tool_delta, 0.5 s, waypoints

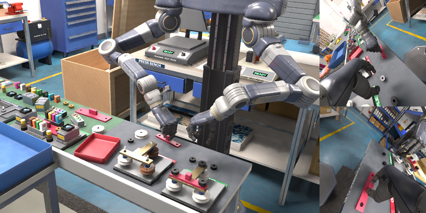R 56 720 1230, 0 100 0, 74 0 -68, 5, tips 16 32 124, 16 59 126, 6 45 62, -10 43 56, -22 42 51. L 173 635 1073, 0 100 0, 84 0 -54, 38, tips 15 -20 124, 24 -73 125, 6 -73 125, -10 -40 66, -22 -39 60. Base. Camera 746, 1 43 90, 100 -3 0

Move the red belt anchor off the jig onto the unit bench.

R500500500500500500495t500503499i500497499m500500500r500499501l500500500 L476475499500500500501t500501500i500500500m500501500r500500500l500500500 B500500500
